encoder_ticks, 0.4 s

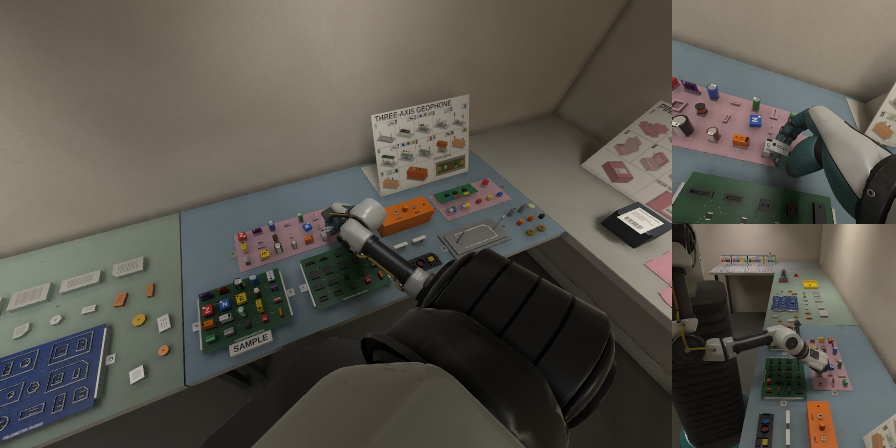R joints -8 29 101 18 -50 46, 445 -380 63, 20 27 -94, 87 -50 4, 16, tips 15 32 124, 23 63 125, 7 62 125, -10 42 56, -22 42 51. Torso joints 445. Base. Head -41 52. Camera 46 -55 737, 47 -41 -78, -66 -75 0
1958,2383,3200,2252,1481,2568,16,15,32,124,23,63,125,7,62,125,-10,42,56,-22,42,51,445,0,0,2048,1579,2634

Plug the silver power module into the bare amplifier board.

1921,2574,3180,2743,1538,2120,1,16,42,121,23,58,124,6,56,123,-10,42,56,-21,41,52,445,0,0,2048,1579,2634
